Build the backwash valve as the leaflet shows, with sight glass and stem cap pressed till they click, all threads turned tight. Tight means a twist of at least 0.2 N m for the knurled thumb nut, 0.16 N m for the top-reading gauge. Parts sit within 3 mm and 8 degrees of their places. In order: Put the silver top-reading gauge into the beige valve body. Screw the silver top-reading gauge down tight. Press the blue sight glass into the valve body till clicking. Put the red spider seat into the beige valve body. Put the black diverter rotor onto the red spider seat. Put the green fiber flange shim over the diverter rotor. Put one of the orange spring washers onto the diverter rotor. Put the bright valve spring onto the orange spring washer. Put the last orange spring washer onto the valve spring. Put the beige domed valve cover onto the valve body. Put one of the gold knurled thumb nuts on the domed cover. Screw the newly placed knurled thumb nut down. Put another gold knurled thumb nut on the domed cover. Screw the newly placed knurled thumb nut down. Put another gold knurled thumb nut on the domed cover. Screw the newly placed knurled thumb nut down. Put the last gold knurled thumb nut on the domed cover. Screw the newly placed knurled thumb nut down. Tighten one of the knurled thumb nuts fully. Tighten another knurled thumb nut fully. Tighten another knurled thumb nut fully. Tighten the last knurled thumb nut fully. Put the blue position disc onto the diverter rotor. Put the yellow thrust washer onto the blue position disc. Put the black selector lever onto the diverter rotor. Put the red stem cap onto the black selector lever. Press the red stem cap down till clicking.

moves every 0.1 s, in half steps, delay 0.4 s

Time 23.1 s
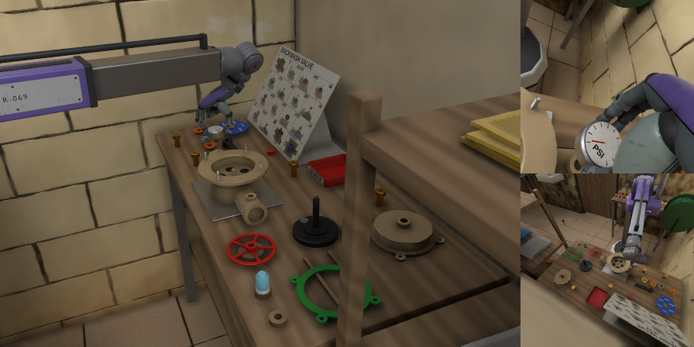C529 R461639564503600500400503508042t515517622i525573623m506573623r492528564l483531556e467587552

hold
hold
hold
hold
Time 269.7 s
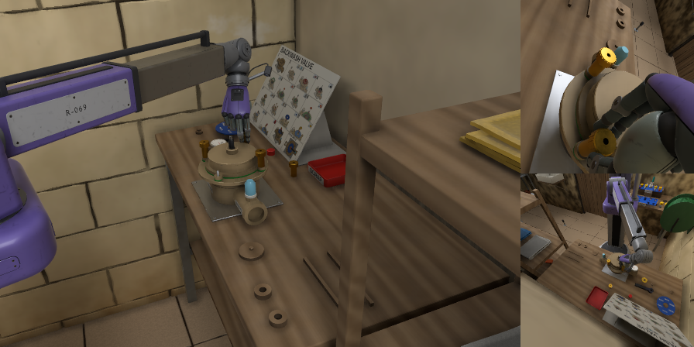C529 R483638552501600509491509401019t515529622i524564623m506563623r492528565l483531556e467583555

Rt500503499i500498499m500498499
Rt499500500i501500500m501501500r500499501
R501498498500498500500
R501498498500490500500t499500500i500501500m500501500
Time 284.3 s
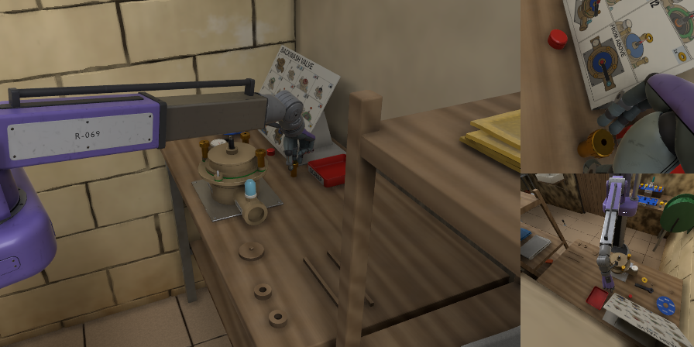C529 R518663556496600492540509591037t515521622i523573623m506574622r492531578l482532570e493605517

Rt500504500i500497500m500496500
Rt500504500
Rt500504500i500497500m500496500
Rt500504500i500497500m500496500
hold
Rt500504500i500497500m500496500
Rm500496500
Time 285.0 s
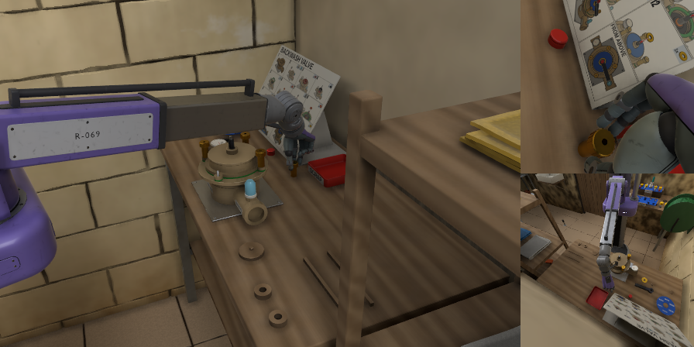C529 R518663556496600492540509591030t515525622i523570623m506570622r492531578l482532570e493605517

Rt500499500i500497500
Ri500497500m501501500
Ri500497500
Ri500496500
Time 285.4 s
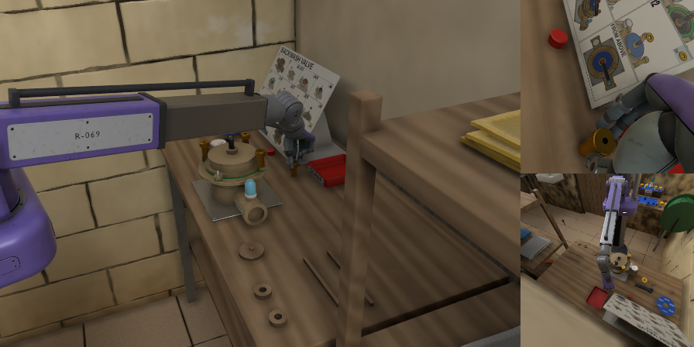C529 R518663556496600492540509591023t516528622i523567623m506566623r492531578l482532570e493605517

Rt500505499i500500499m500498500
Rt501510498i500498500m499495499r500499497l501499498
Rr500499496l502499496
Ri499496499r500499496
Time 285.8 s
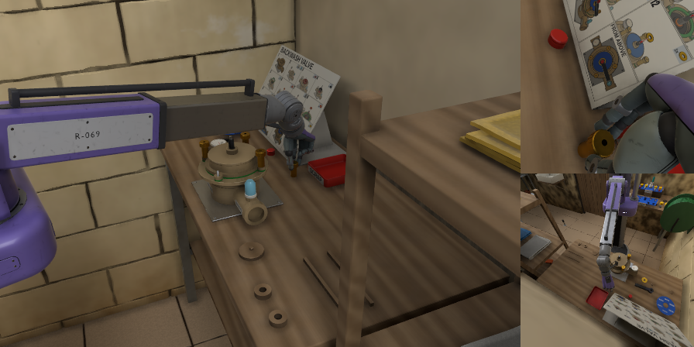C529 R518663556496600492540509591024t515526622i524564623m507566623r492531578l482532570e493605517

R499490497t501509497i499494498m500495498r500499496l502499496
R498478495500498500500t501510497i499493498m500494498r500499496l501499496
R497460479500486500500t501512496r500499496l501499496
R493444453500466500500m500494498r500499496l501499496
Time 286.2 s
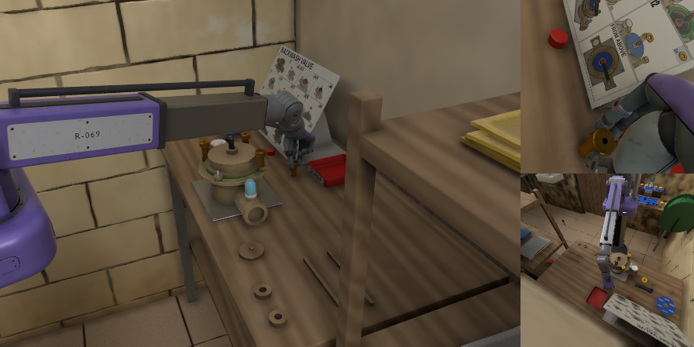C529 R518663556496600492540509591021t515529622i524565623m506565623r492530575l483531567e493605517

R490434427500446500500t501513496i499492499r500499496l501500496
R487432404500430500500t501514495i498491498m500492497r500499496
R485440394500420500500t501516495i498490498m500491497r500499496
R484444387499414502500r500500496l500501498
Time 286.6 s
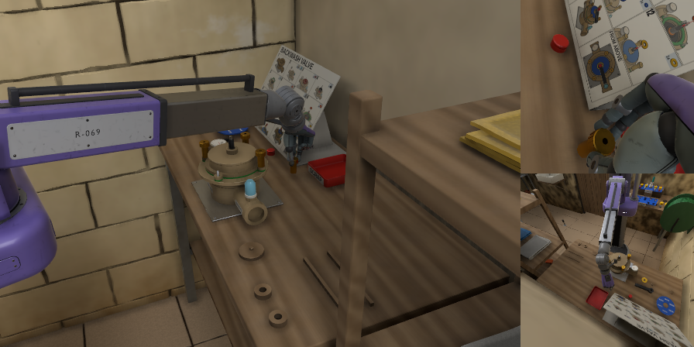C529 R517657552497600491531509595020t515530621i524565623m506564622r492529571l483530562e494600513

R484448387499414502500t502516495
R483448384499414502500r500500497
R484452382499412502500
R484452382497412501500r500501497
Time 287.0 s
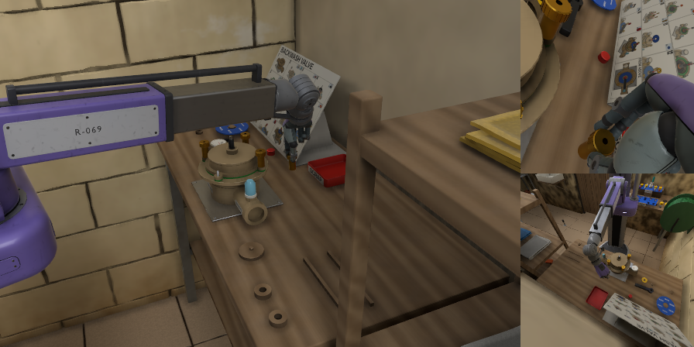C529 R514645532503600491478509597019t515530622i523564623m506564623r492528567l484530558e501589497

R484454387497416503500
R485456398497424503500
R488464415497438501500
R491474439497456501500
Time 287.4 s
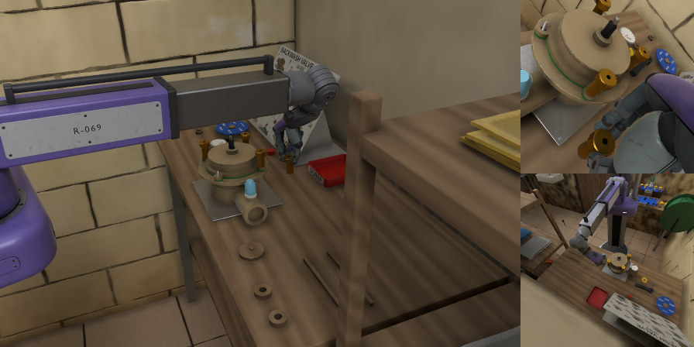C529 R511635509508600495427509567019t515529622i523564623m506564623r492528565l483531557e508581484

R494484464497474501500
hold
hold
hold
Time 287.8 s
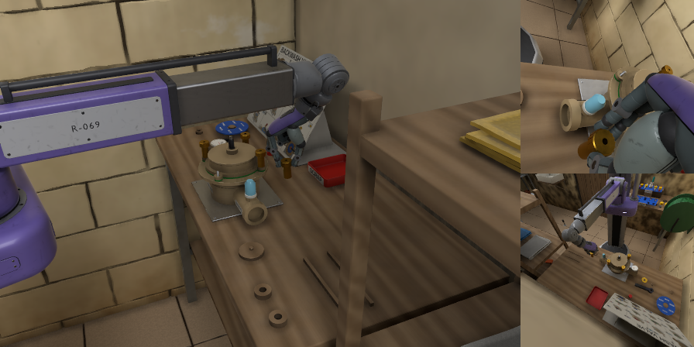C529 R509628492509600498405509530019t515529622i523564623m506564623r492529564l483531557e509575478

hold
R499498497
B497506500
B491517500
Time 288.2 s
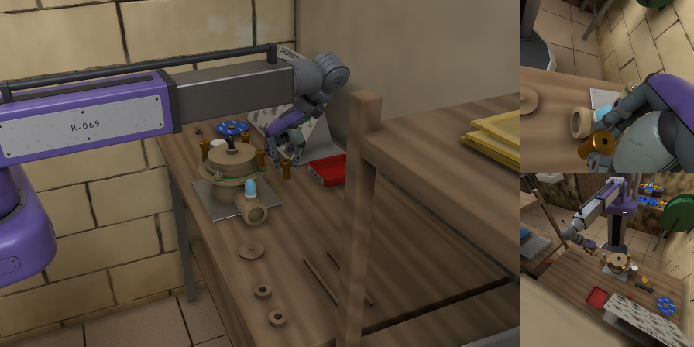C529 R509627490509600498404509525019t515529622i523564623m506564623r492529564l483531557e509574478

B485529500
B480540500
B476547500
B474551499
B473553499
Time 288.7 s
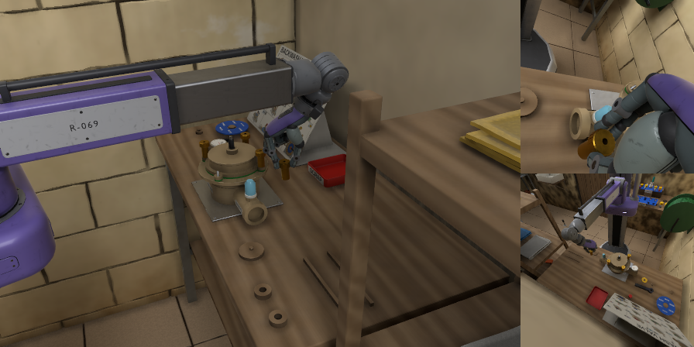C529 R505628492509600498404509525019t515529622i523564623m506564623r492529564l483531557e503574481

B474551500
Rt503516494 B476546500
B481537500
B486527500
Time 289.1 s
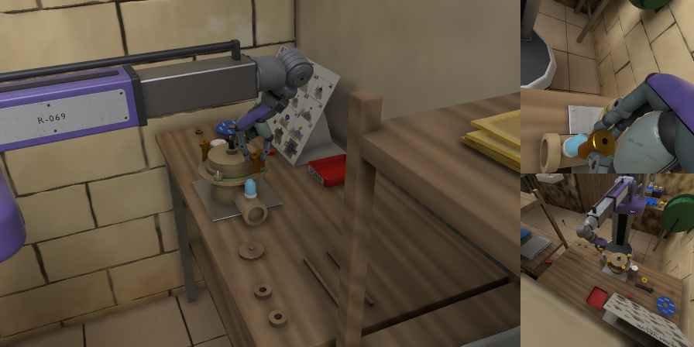C529 R486627503509600498404509525019t515529622i523564623m506564623r492529564l483531557e483574492

B492516500
hold
hold
hold
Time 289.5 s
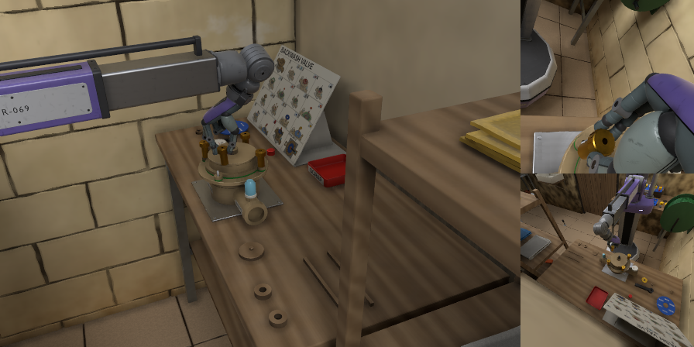C529 R468627513509600497404510525019t515530621i523564623m506564623r492529564l483531557e467574500

hold
hold
hold
hold
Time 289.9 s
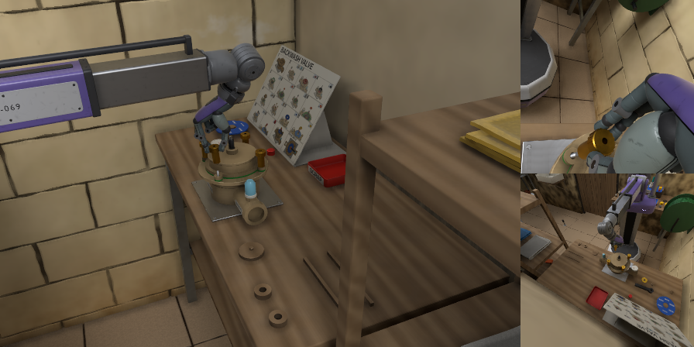C529 R466627514509600498404509525019t516530621i523564623m506564623r492529564l483531557e466574501

R503512499501504507500
R504528500500508513500
R504534500500508513500
R501530498
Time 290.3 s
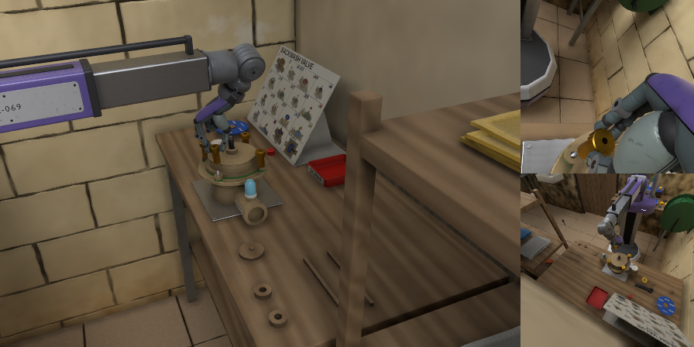C529 R466627514509600498404509525019t516530621i523564623m506564623r492529564l483531557e466574501

R498524499
R498520499
hold
hold
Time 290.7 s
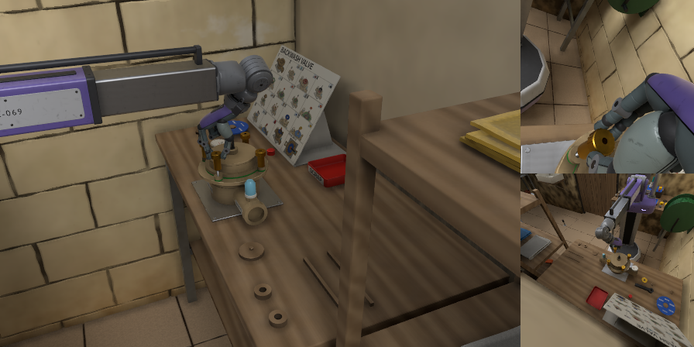C529 R467634514501600497404502530019t516530621i523564623m506564623r492529564l483531557e470581501

R499498497t502515495i499490497
hold
hold
R499500497501544498500
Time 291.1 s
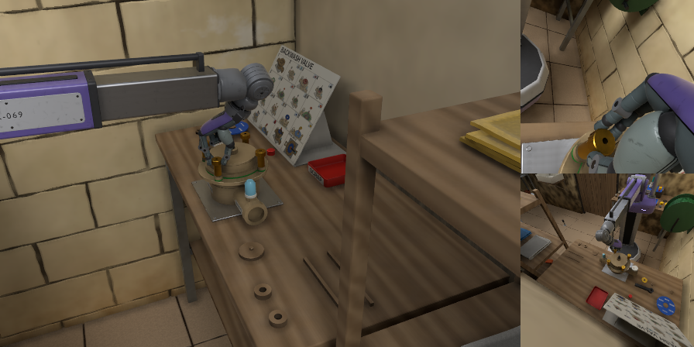C529 R466637514501600498404502529019t516530621i523564623m506564623r492529564l483531557e470584501

R499500497499590497500
R500498496501614498500
R499498497500616500500
R499498497500618500500
R499500497499618497500
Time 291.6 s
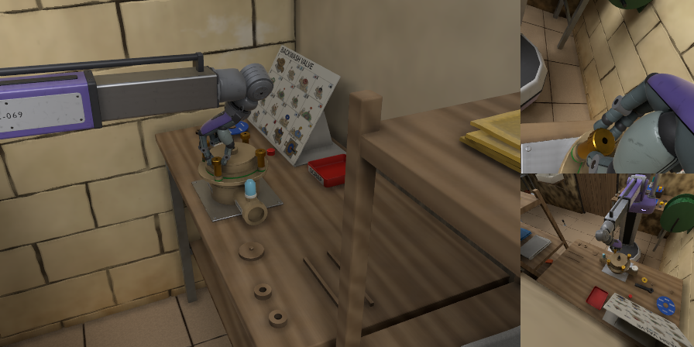C529 R466637514502600497412503547019t515530621i524564623m506563623r492529564l483531557e467584494

R499500497499618497500
R499498497499618497500
R499498497499618497500
R497500497499618497500
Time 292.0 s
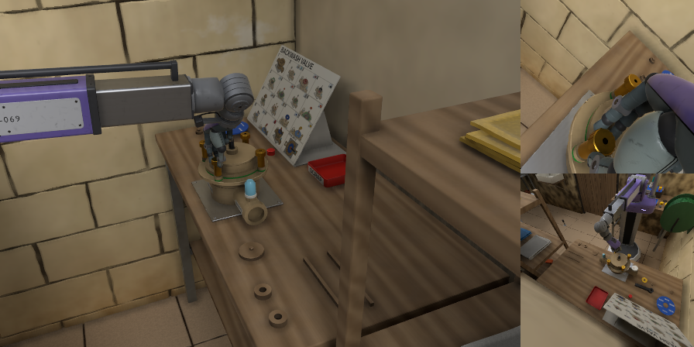C529 R467637514499600496474504596019t515530621i524564623m506564623r492529564l483531557e452583482

R497500497498618499500
R497500497498616499500
R499500497498616499500
R498500499498618499500
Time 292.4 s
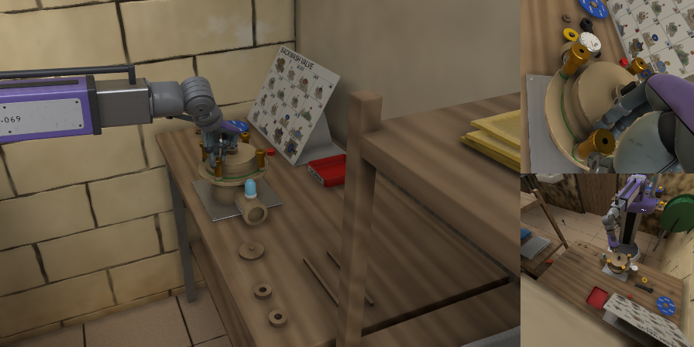C529 R467637514496600496553505585019t515530621i524564623m506564623r492529564l483531557e432583482

R498500499497618501500
R499498497497618501500
R499498497499618502500t504515496i497489497m500491496
R498500499499618502500
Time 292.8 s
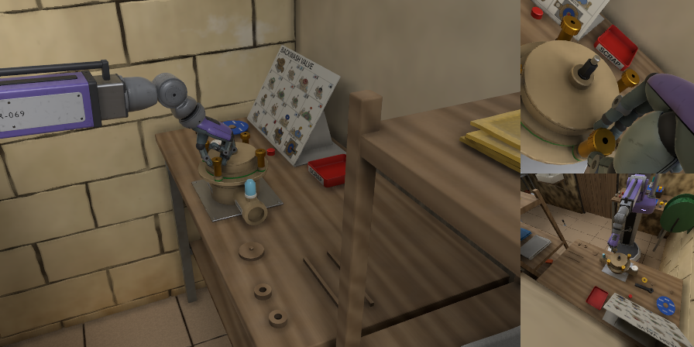C529 R466637514493600501598506520019t515530621i524564623m506564623r492529564l483531557e421583494

R498500499499616502500
R498498499499618502500
R498498499501618503500
R498500499500618504500
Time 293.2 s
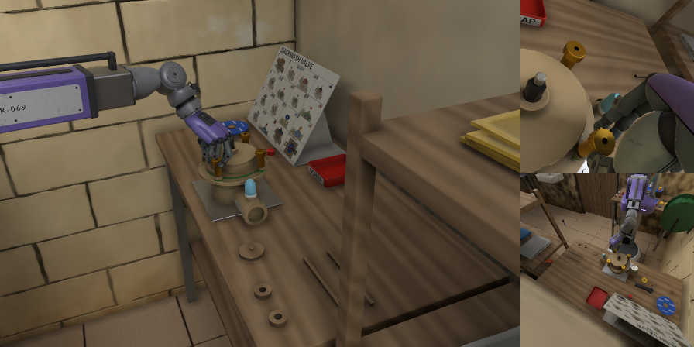C529 R466637514495600506581508442019t515529622i524564623m507563622r492529564l483531557e425583511

R500500500500618504500
R500498500501610503500
R500498500501570503500
R500498500501530503500
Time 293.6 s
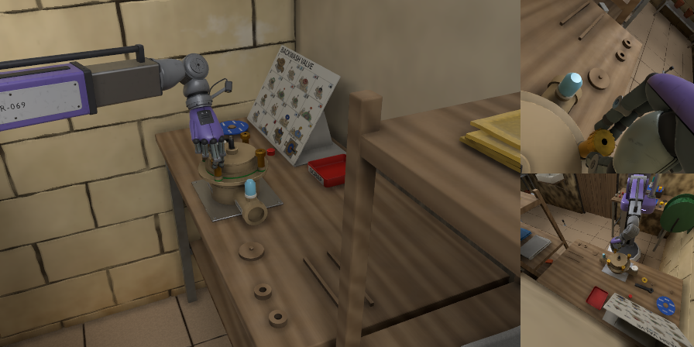C529 R466637514501600509513509401019t516529622i523564622m507563622r492529564l483531557e441582522

hold
hold
R500500500t502512496i499493498m499494498
R500500500500498500500t501504499i500498500m500498500r500500499
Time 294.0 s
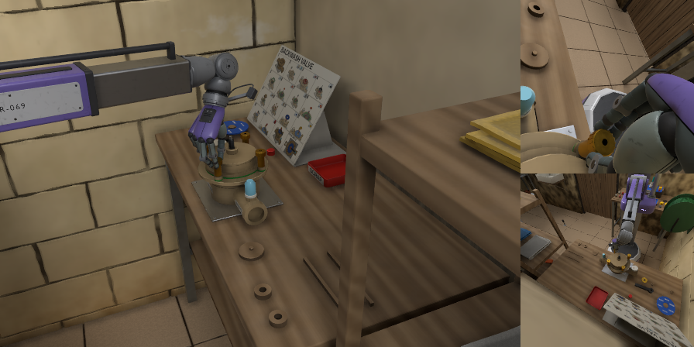C529 R466637514505600508453509412019t516529622i523564622m507563622r492529564l483531557e453582522

Rt500499500i500501500m500501500r500500501l499500500
R501500498500490500500r499500500l499500500
R501500498500452500500t500499500r500500499l501500500
R501500498500410500500t500499500i500501500m500501500r500500499l501500500
R501498498500386500500t500497500i500503500m500502500
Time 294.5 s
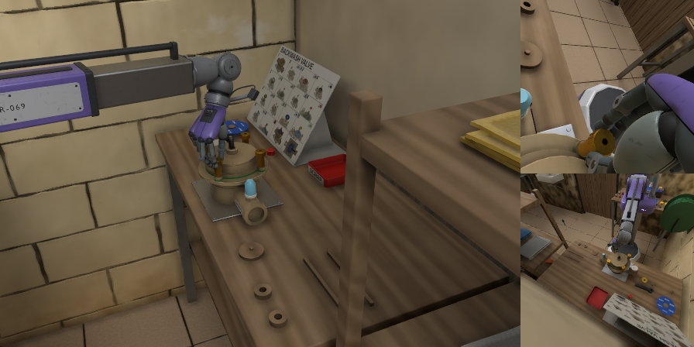C529 R466637514505600508453509412021t516529622i523565623m506564623r493529564l483531557e453582522

R501498498500378500500t500495500i500505500m500506500r500500503l500500502
R499498497501376498500t500496500i500505500m500506500l500500508
R499498497501376498500i500503500r499501509l500499508
R499498497501378498500t499500500m500501500l500501507
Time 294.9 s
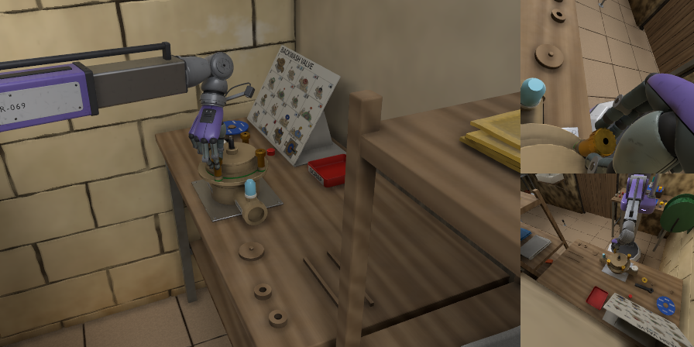C529 R466637514500600509492509401024t516527622i523567623m507566623r493529564l483531556e442583522

R501498498501378498500l500501503
R501498498501376498500r500501503l500501502
R501498498502378496500r500501503l500501502
R499498497503376497500l500501502
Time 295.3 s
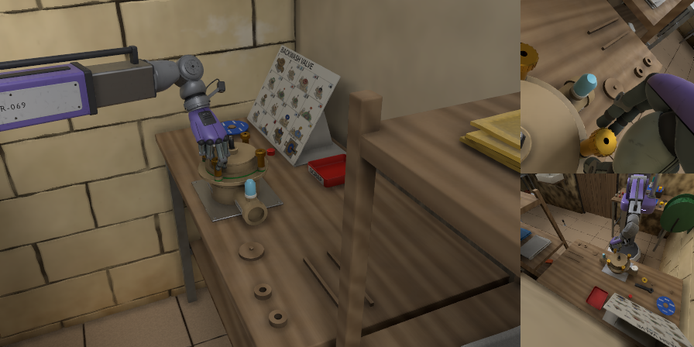C529 R466637514493600506570510429034t516523622i523572623m507572623r492529571l482530563e426582511

R499496497503378499500r499501503l500501505
R500496500503378499500
R502496501503378499500
R500498500503378499500
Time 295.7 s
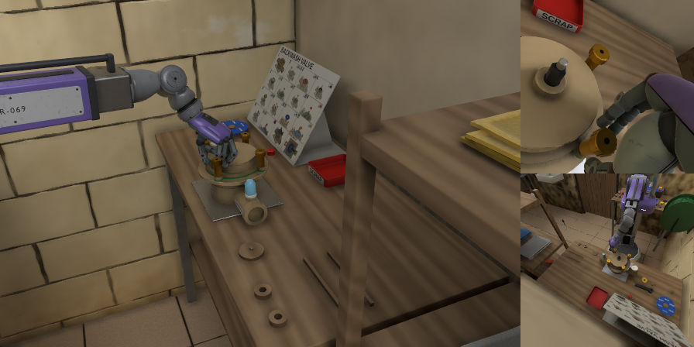C529 R466637514490600498599510507033t515523622i523572623m507572623r492530575l482532566e423582494

R500498500502376501500
R500496500504376502500
R500496500503376503500
R499498497501378503500
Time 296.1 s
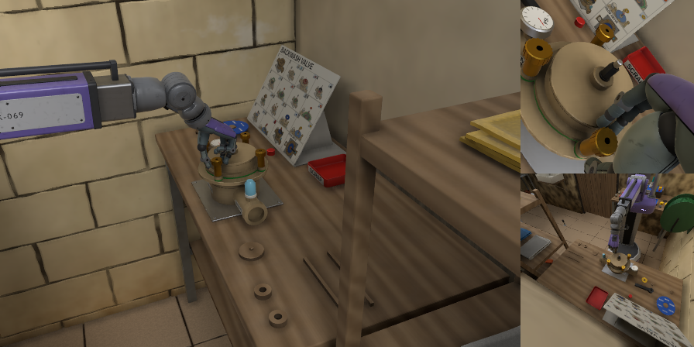C529 R466637514495600491560510579033t515523622i523572623m507572623r491531579l482532570e434582483

R498498499501376503500
R496498498499376502500
R497496497499378502500
R497496497499378502500
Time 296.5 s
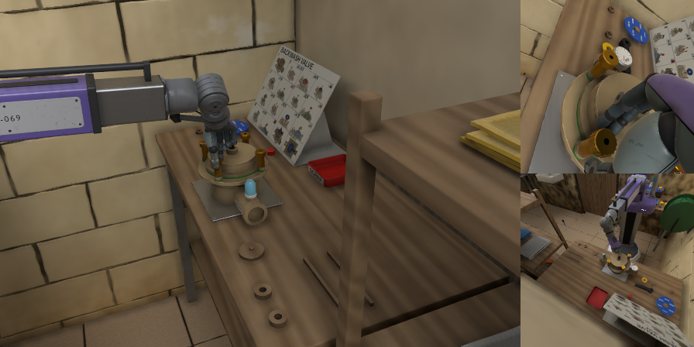C529 R466637514503600491479510597033t515523622i523572623m507571623r491531578l482532570e453583485

R499498497499384502500
R498498499499424502500
hold
hold
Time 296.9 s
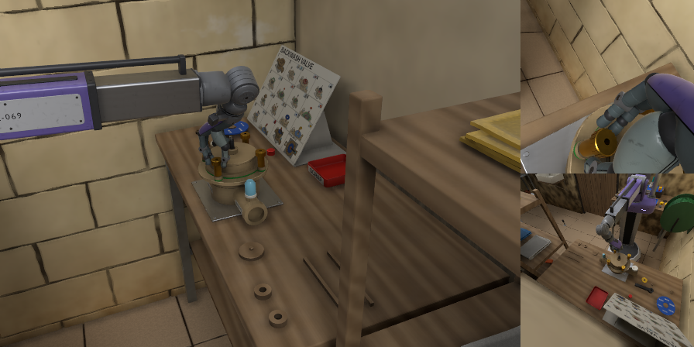C529 R466637514509599496412510547033t515523622i523572623m507571623r491531578l482532570e465583499

R499498497499500502500
hold
hold
Rt500504499i500498500m500497500
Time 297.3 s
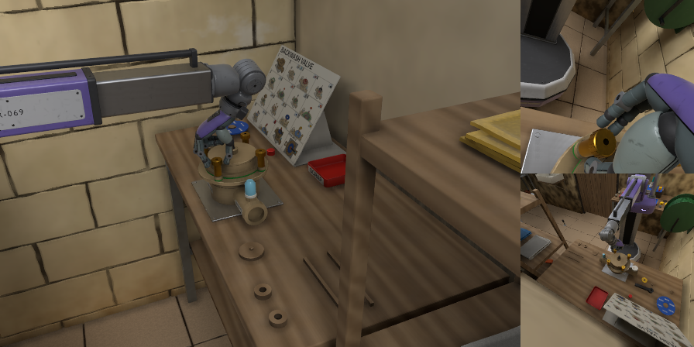C529 R466637514510600500401510505033t515523622i523572623m507571623r491531578l482532570e466583506

Rt500506499i500496500m500496500
Rt500505500m500496500
Rt500504500i500496500m500496500
Rt500498500i500496500m500496500
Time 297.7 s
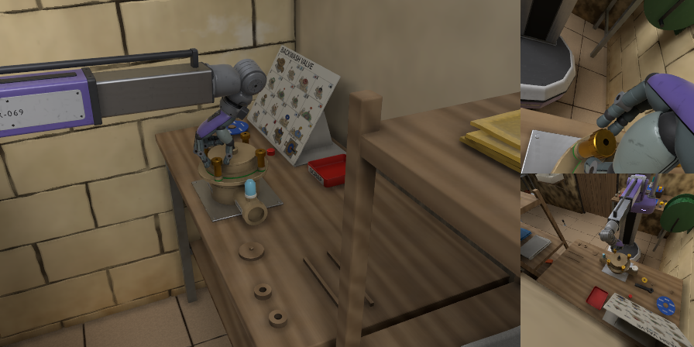C529 R466637514509600500401509505032t515524622i523571623m507571623r491531578l482532570e467583506

Ri500496500m500496500
Ri500496500m500496500
Ri500495500m500501500
Rt501504500i500499500m500499500
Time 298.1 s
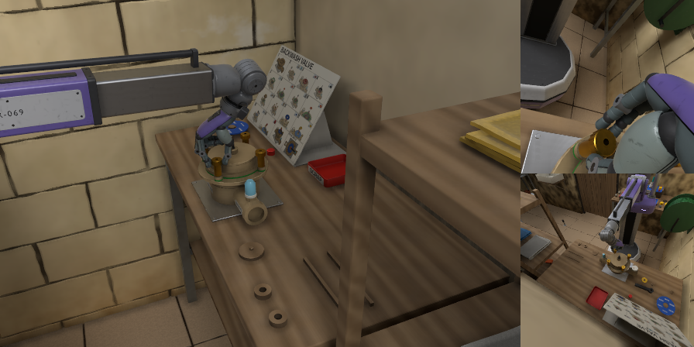C529 R466637514509600500401509505024t515527622i523566623m506566623r491531578l482532570e467583506

R501498498t501511498i500496499m500495498r500499497l501500498
Rt501514496i499495498m499493497r501499496l502499496
Rt501510497m499495498
R498498499500526500500t501510497i499493499m499494498r500499496l502499496
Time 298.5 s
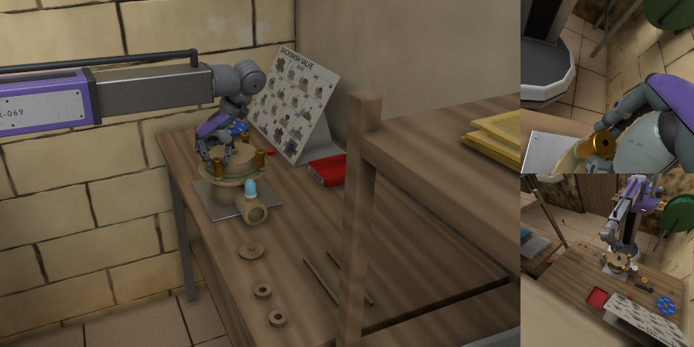C529 R466637514509600500401509505023t515526622i524564623m507565623r491531578l482532570e467583506

R500498500500572500500t501510497m500494498r500499496l501499496
R500498500501608498500t501512497i499492499m500494498r500499496l501499496
R500498500501620498500t501513496i499491498m500493498r500499496l501499496
R500498500500622500500t502515495i498491498m500492497r500499496l501500496
